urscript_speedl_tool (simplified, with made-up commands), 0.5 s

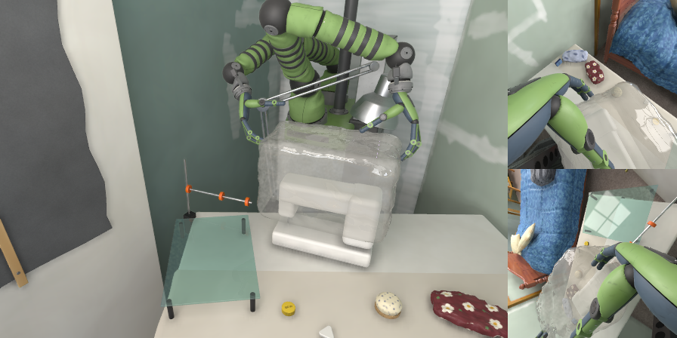R 61 368 1034, 84 21 -51, -46 78 -43, 118, tips 15 -28 141, 23 111 144, 6 110 144. L 379 386 899, -52 84 -12, -77 -41 48, 118, tips 15 28 141, 23 -110 144, 7 -110 144. Camera 806, 0 47 89, 100 0 0

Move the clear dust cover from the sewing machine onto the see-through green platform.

right: speedl(in_tool([0.119, -0.146, -0.056, -0.04, 0.06, 0.01]), a=5)
right: rq_move(0)
right: set_thumb([0.000, 0.000, 0.000])
right: set_index([0.000, 0.000, 0.000])
right: set_middle([0.000, 0.000, 0.000])
left: speedl(in_tool([0.092, 0.094, -0.143, -0.03, -0.04, 0.06]), a=5)
left: rq_move(21)
left: set_thumb([0.000, 0.000, 0.000])
left: set_index([0.000, 0.000, 0.000])
left: set_middle([0.000, 0.000, 0.000])
